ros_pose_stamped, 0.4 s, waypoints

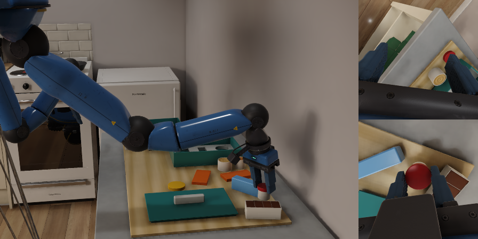R 613 -563 73, 24 0 -97, 1 -100 0, 41. L 497 299 118, 35 7 -93, 93 4 35, 94. Base. Camera -314 -1356 627, 59 76 -28, 79 -61 -1
right_pose: {position: {x: 0.6128, y: -0.5635, z: 0.0730}, orientation: {x: -0.993, y: -0.004, z: -0.121, w: 0.001}}
right_gripper: {position: 0.0407}
left_pose: {position: {x: 0.4965, y: 0.2987, z: 0.1184}, orientation: {x: 0.677, y: 0.713, z: 0.150, w: 0.104}}
left_gripper: {position: 0.0940}
base: {forward: 0.0000, left: 0.0000, turn_left: 0.000}

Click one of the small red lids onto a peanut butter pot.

right_pose: {position: {x: 0.6132, y: -0.5635, z: 0.0540}, orientation: {x: -0.993, y: -0.004, z: -0.122, w: 0.001}}
right_gripper: {position: 0.0307}
left_pose: {position: {x: 0.4963, y: 0.2990, z: 0.1183}, orientation: {x: 0.677, y: 0.713, z: 0.150, w: 0.104}}
